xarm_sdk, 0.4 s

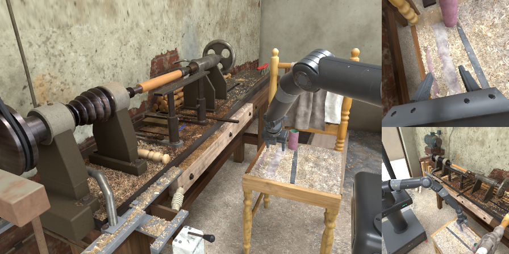R 647 518 585, 49 0 -87, -3 -100 -2, 64. Camera -588 290 1206, 80 46 -38, 47 -88 -6
arm.set_servo_cartesian([647.4, 518.2, 585.0, -178.7, -29.4, -2.5])
arm.set_gripper_position(497)

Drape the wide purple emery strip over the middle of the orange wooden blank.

arm.set_servo_cartesian([665.4, 516.7, 532.5, -179.4, -29.9, -2.4])
